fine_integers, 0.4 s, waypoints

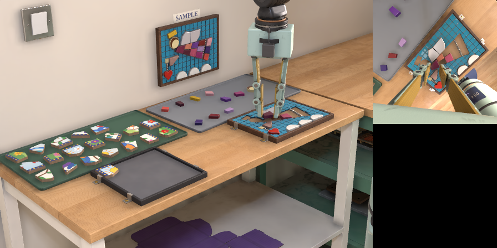R 530 -2 55, 0 0 -100, -81 -59 0, 32. Camera -598 1236 723, 71 -58 -39, -64 -76 -2
52994,-224,5464,-27997,14199,54,3236

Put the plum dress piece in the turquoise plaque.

52958,-129,4580,-28025,14168,54,2776
